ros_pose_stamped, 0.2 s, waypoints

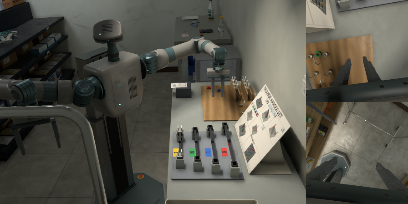R 220 -565 284, 0 0 -100, -54 -84 0, 128. L 408 471 143, 0 -1 -100, -80 -61 1, 40. Base. Camera 1255 -945 974, -62 63 -47, 74 67 -8
right_pose: {position: {x: 0.2203, y: -0.5655, z: 0.2839}, orientation: {x: 0.960, y: -0.280, z: 0.000, w: 0.001}}
right_gripper: {position: 0.1280}
left_pose: {position: {x: 0.4084, y: 0.4708, z: 0.1433}, orientation: {x: 0.896, y: -0.444, z: 0.000, w: 0.004}}
left_gripper: {position: 0.0395}
base: {forward: 0.0000, left: 0.0000, turn_left: 0.000}

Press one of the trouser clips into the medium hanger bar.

right_pose: {position: {x: 0.2204, y: -0.5655, z: 0.2839}, orientation: {x: 0.960, y: -0.280, z: 0.000, w: 0.002}}
left_pose: {position: {x: 0.4008, y: 0.5399, z: 0.1430}, orientation: {x: 0.894, y: -0.448, z: -0.002, w: 0.000}}
base: {forward: 0.0000, left: -0.0002, turn_left: 0.000}
